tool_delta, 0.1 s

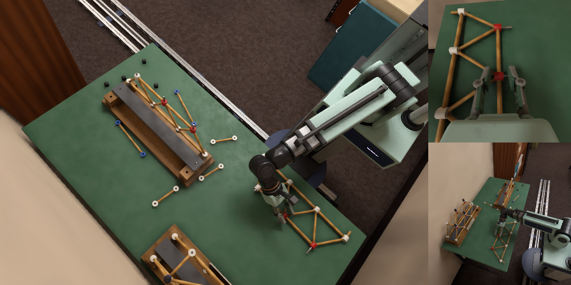R 384 980 134, 53 63 -57, -73 0 -69, 35. Base. Camera 1012, 12 92 38, 99 -12 0

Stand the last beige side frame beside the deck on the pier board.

R500500500500500500466 B500500500
